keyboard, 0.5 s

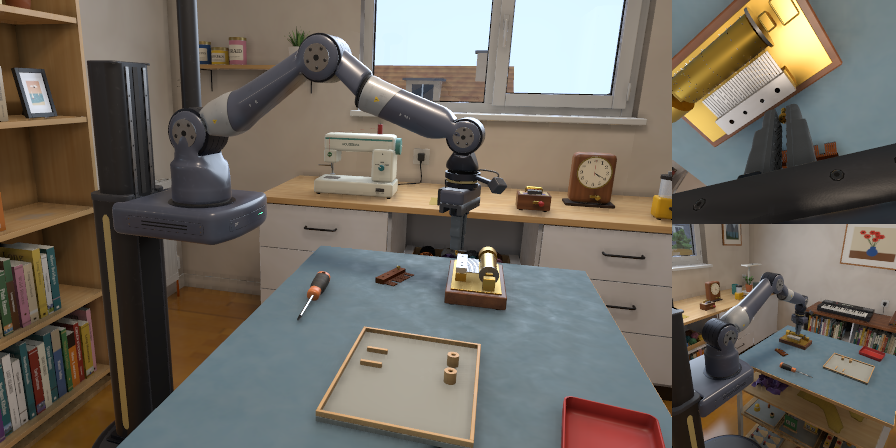R 260 311 1037, 0 100 1, -56 1 -83, 8. Base. Camera 422, 0 26 97, 100 -2 0

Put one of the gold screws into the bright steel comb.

> d7 f1 s3 x7
